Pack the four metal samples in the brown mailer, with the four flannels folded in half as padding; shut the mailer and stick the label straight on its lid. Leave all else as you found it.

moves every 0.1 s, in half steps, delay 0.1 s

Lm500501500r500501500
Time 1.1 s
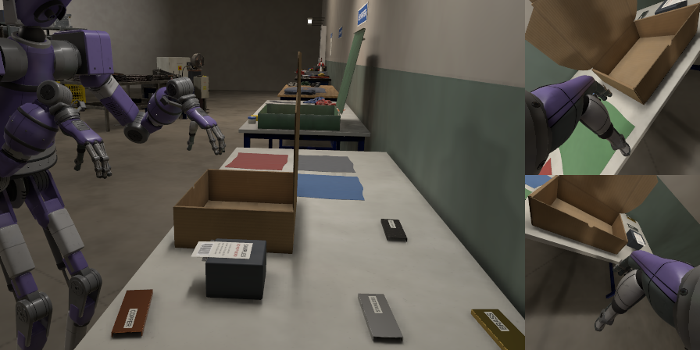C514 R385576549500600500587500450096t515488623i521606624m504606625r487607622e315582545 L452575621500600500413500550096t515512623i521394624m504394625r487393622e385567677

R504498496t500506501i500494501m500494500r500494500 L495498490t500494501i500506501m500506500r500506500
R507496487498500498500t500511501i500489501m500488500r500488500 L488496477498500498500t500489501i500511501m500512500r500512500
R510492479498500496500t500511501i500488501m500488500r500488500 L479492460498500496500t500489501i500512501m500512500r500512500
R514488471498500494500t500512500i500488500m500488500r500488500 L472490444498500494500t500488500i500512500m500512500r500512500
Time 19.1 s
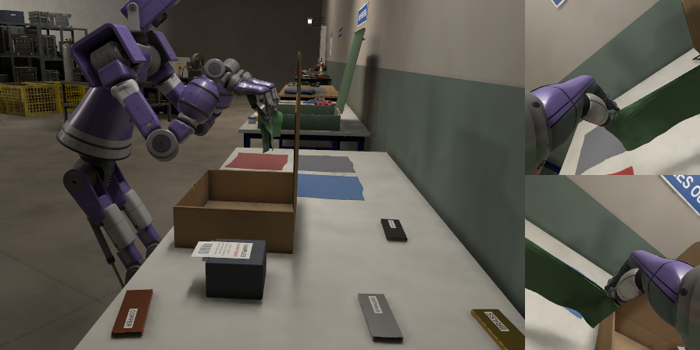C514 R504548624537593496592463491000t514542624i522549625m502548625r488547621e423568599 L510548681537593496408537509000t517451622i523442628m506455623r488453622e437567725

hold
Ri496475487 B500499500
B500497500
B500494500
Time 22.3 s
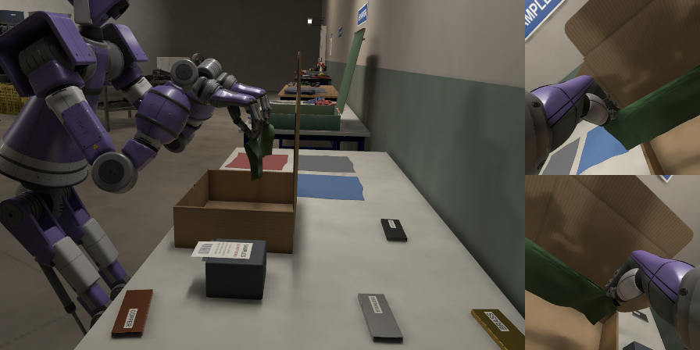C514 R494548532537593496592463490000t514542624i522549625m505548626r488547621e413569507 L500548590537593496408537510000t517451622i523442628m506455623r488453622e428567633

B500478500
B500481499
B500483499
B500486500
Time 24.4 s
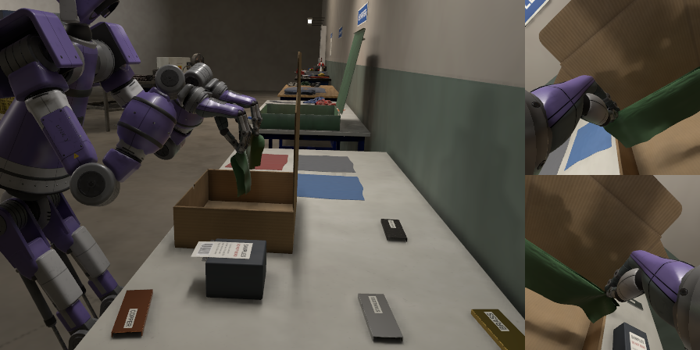C514 R484556520530595497595469490000t514543624i522549625m505549626r488547621e405573494 L491556577530595497405530510000t517451622i523442628m506455623r488453622e419571623

R456540507501500514500 L455538510501500512500
R454540508501500514500 L454540508501498514500
R454538508501498514500 L452538508503498514500
R452536508501500514500 L452536506503500514500
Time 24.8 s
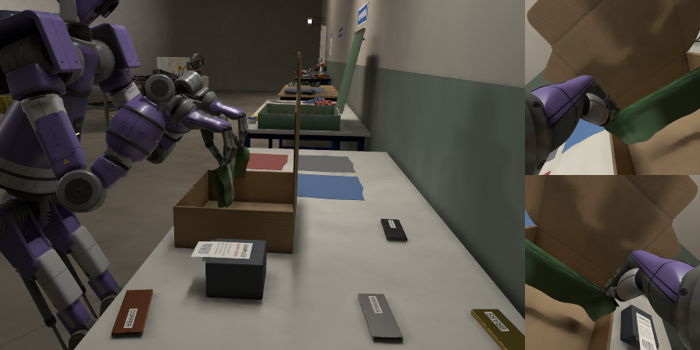C514 R475563522522597498597478490000t514543624i522549625m505549626r488547621e399576495 L481563579522597497403523510000t517451622i523442628m506455623r488453622e413574625

R450534506501500514500 L452536506501500516500
R452534506501500516500 L450536506501500516500
R454532504501500516500 L454532506501500514500
R458528503501500514500 L458526505501500514500
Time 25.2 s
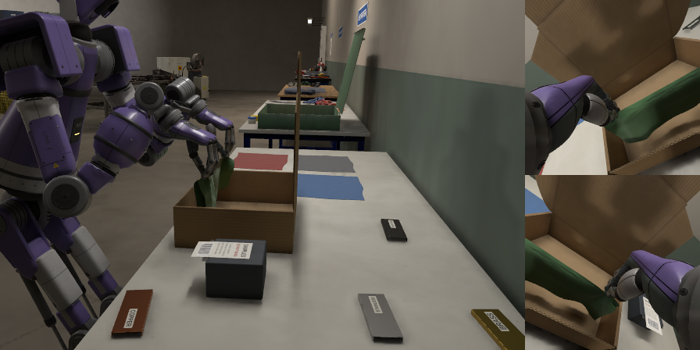C514 R464571523512599499599488490000t514543624i522549625m505549626r488547621e391578495 L470571580512599498401512510000t517451622i523442628m506455623r488453622e405577626

R468522502501500510500 L468520502501500512500
R478516502500500506500 L478516502503500508500
R490508501500500504500 L490508501
hold
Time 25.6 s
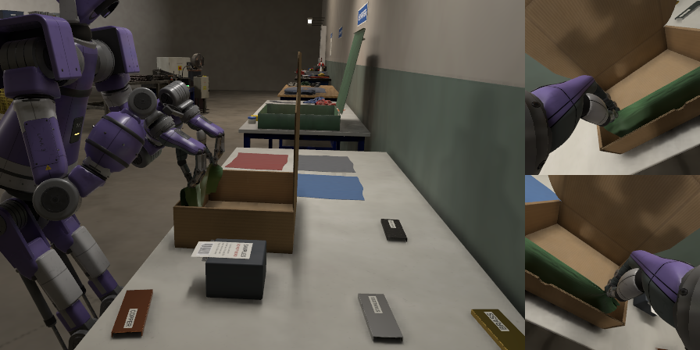C514 R457576524504600499599496490000t514543624i522549625m505549626r488547621e385580495 L463576581504600499401504510000t517451622i523442628m506455623r488453622e400578627

R500500500 L500500500
hold
hold
hold
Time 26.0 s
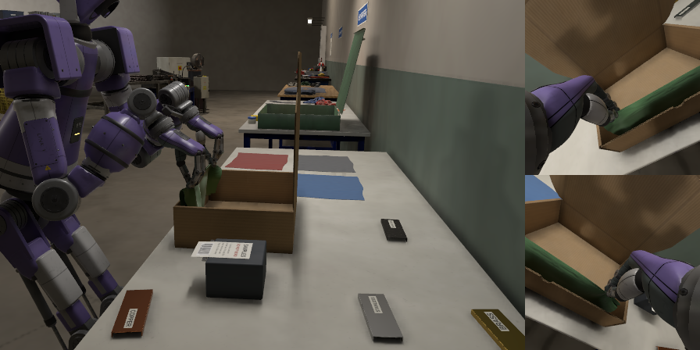C514 R456577524504600499599496490000t514543624i522549625m505549626r488547621e385580495 L462577581504600500401504510000t517451622i523442628m506455623r488453622e400578627

hold
hold
hold
hold
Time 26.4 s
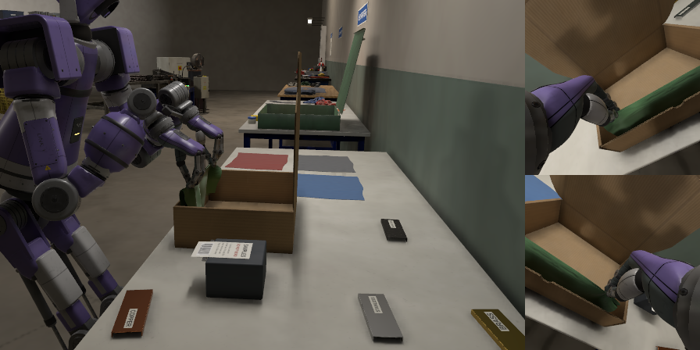C514 R456577524503600499599496490000t514543624i522549625m505549626r488547621e385580495 L462577581504600500401504510000t517451622i523442628m506455623r488453622e400578627

hold
hold
hold
R508508499500500502500 L508508499500500502500
R516516499500500504500 L516516499500500504500
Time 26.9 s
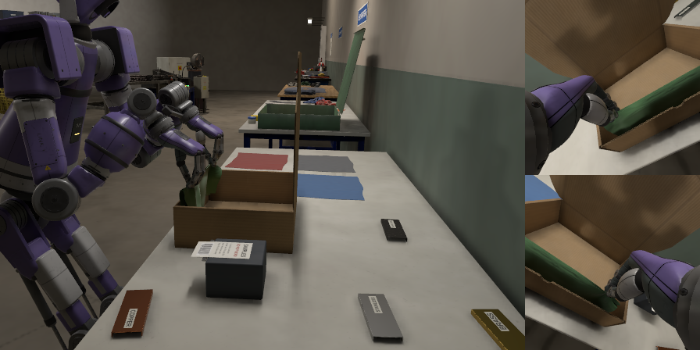C514 R457577524503600499599497490000t514543624i522549625m505549626r488547621e386580495 L462577581503600500401503510000t517451622i523442628m506455623r488453622e400578627

R526522496500500504500 L524524498500500506500
R532528496500500506500 L530528498500502506500
R532532496500500506500 L534532497500500506500
R532530498502500506500 L534530495500500506500
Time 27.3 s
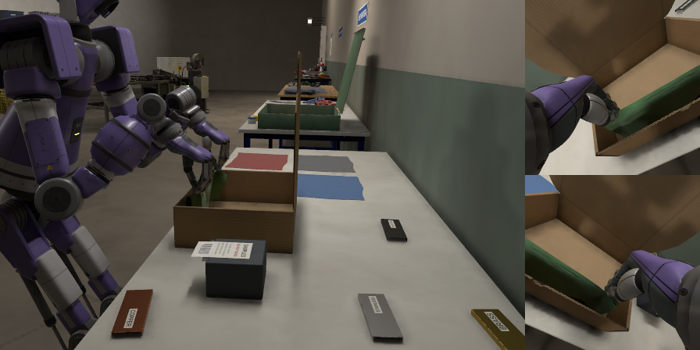C514 R461581524499600500599500490000t514543624i522549625m505549626r488547621e387579496 L467581581499600500401499510000t517451622i523442628m506455623r488453622e402578626

R532528496502500506500 L532530496500500506500
R534530495500500506500 L532530498500500506500
R534530497500498504500 L534530497500500504500
R534530497500500504500 L534530497500500504500e516494499
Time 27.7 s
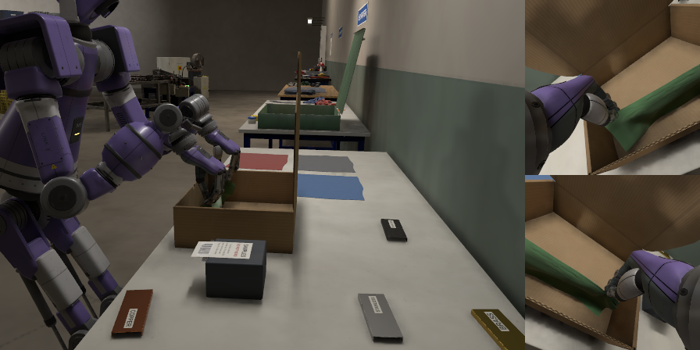C514 R469589523494600501599506490000t514543624i522549625m505549627r488547621e391579496 L475589580494600501401494510000t517451622i523442628m506455623r488453622e405577624

R532530496500500504500 L532530498500500506500
R532530498500500504500 L534530497500500506500
R532530498500500506500e522492496 L532532496500500504500
R532530496500500506500e525488484 L532530496500500504500
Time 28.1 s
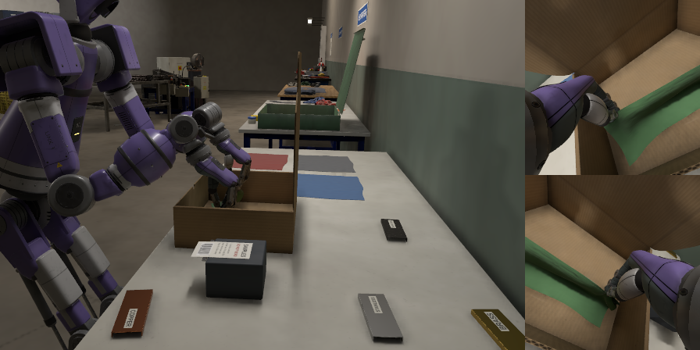C514 R476595522491600501599509490000t514543624i522549625m505549627r488547621e394578497 L481595579490599501401490510000t517451622i523442628m506455623r488453622e409576623

R532532496500500504500e527486480 L532532496500500506500
R530532496500500506500e523488490 L530532496500500506500
R528530498500500506500e520492500 L528530498500500504500
R526526498500500504500 L526526498500500504500
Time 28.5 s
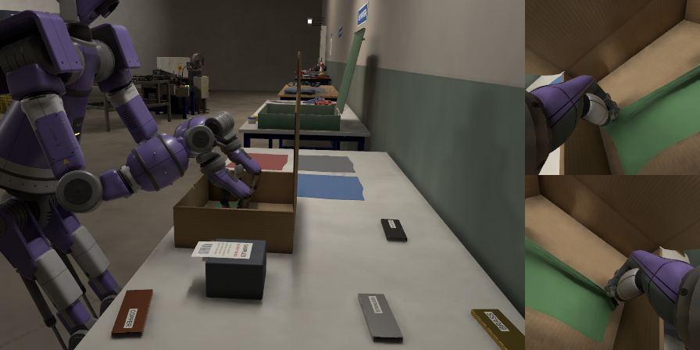C514 R482602521486599501598514490000t514543624i522549625m505549627r488547621e400575494 L488602578485599501402485510000t517451622i523442628m506455623r488453622e413575621

R520522498500500504500 L518520499500500504500
R514514499 L512514499
L506508500
L502502500500500500500
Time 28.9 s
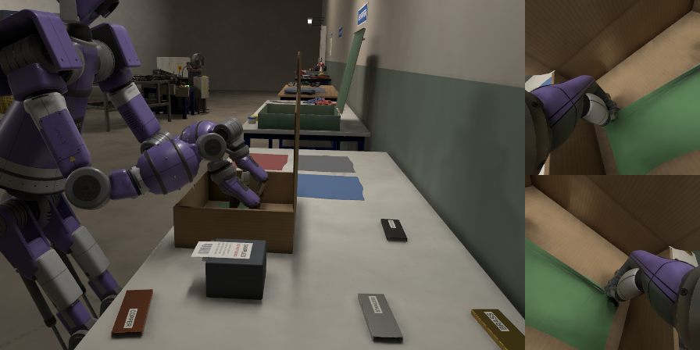C514 R487607521483598501598517490000t514543624i522549625m505549627r488547621e404574496 L492607578483598502402483510000t517451622i523442628m506455623r488453622e416574619

R500502500
hold
hold
hold
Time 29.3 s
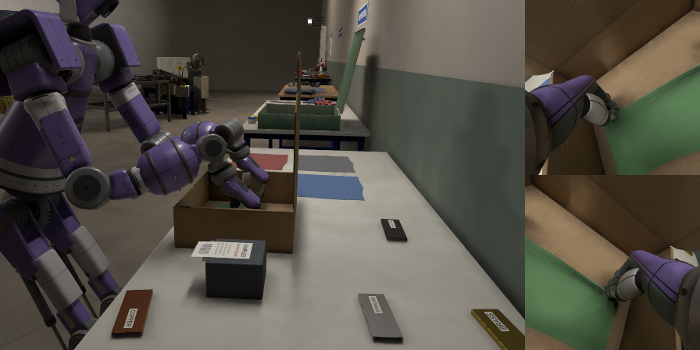C514 R487607521483599501598517490000t514543624i522549625m505549627r488547621e404574496 L493607578483598502402483510000t517451622i523442628m506455623r488453622e416574619

Rt505532482i497481490m500490493r500503501 Lt502476486i495529487m499504497r500497500
Rt502509495i499498498m499505498r500509501 Lt500497497i497510496m499491502r499489501
Rt501483501i500519501m500520500r499526501 Lt498523503i498488498m499475503r498473501
Rt501472501i499527500m501523500r500528500 Lt498533503i499481498m500472504r499472500
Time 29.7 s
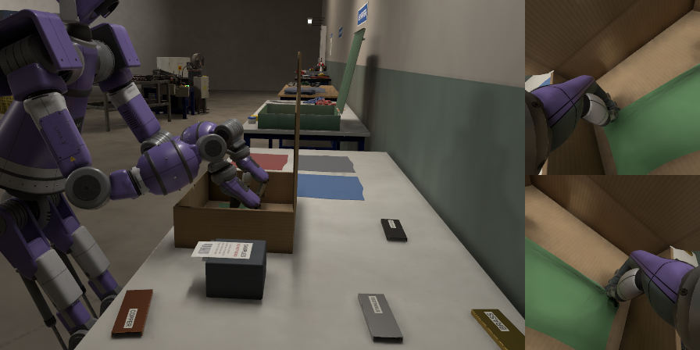C514 R487607521483599501598517490000t514544623i522553626m502553626r487552622e404574496 L492607578483598502402483510000t516452621i523442628m505453622r487447622e416574619

Rt502468501i499529499m502518499r500519500 Lt499537503i499479497m499477503r501478499
Rt500482500i499514499m501513499r501510499 Lt500520500m499484500r502491499
Rt500495499 Lt500506500i499495500m499492500
Rt500501500i500498500 Lt500499500i500500501m500496500
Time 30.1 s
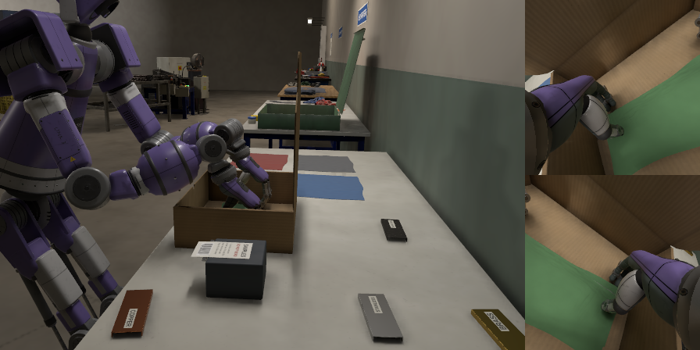C514 R487607521483599501598517490047t515515624i521580625m504574625r487576622e404574496 L492607578483598502402482510047t515485624i521422625m504427625r487422622e416574619

Li500502501
Ri500499500
hold
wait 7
R500486498500500498500 L500486500500500498500
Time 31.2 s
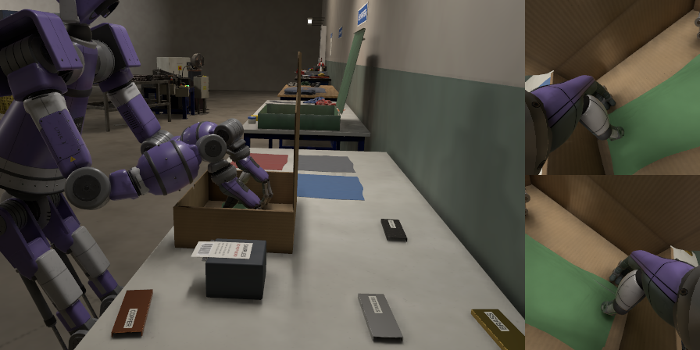C514 R487607521483599501598517490047t515516624i521578625m504578625r488579621e404574496 L492607578483598502402482510048t515485624i521422626m504422625r488422622e416574619

R498470498500500494500 L500468500500500494500
R494454498499500490500 L496452500499500488500
R490444501497500488500 L490444501497500486500
R486440503493500487500 L484440499499500486500
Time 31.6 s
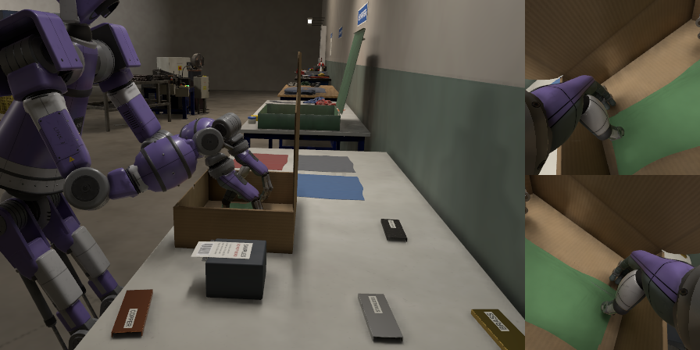C514 R486599521489599501599511490047t515516624i521578625m504578625r488579621e403574494 L492599578489599501401489510048t515485624i521422626m504422625r488422622e415574620

R482440503491500487500 L482440497499500486500
R478442504489500487500 L478442498499500486500
R476442506487498487500 L476440498499500486500
R476442506489498489500 L476442496499500488500
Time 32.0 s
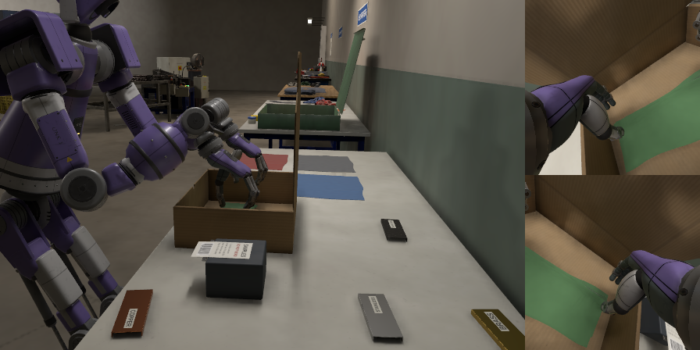C514 R483587521498600495599501490047t515516624i521578625m504578625r488579621e402574493 L489588577499600500401499510047t515485624i521422626m504422625r488422622e413575621

R478442506489498489500 L478442496499500488500
R478446506489500489500 L478446496499500488500
R480454506489500491500 L480454498499500488500
R486464503491498493500 L486464499499500492500
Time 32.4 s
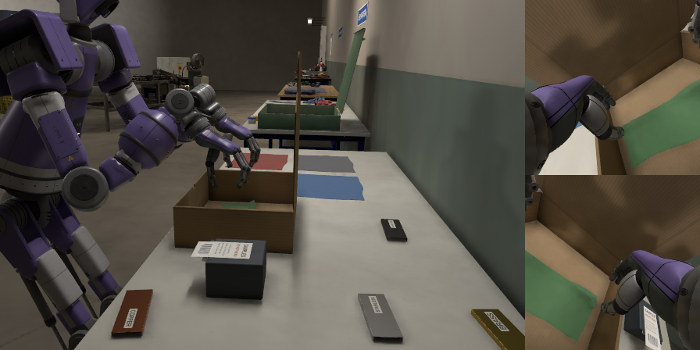C514 R478575522508599486599491491047t515516624i521578625m504578625r488579621e403573493 L484575577509600499401509510047t515485624i521422626m504422625r488422622e413575622

R492474503496498494500 L490474499500500494500
R496488500498500498500
hold
L500500500
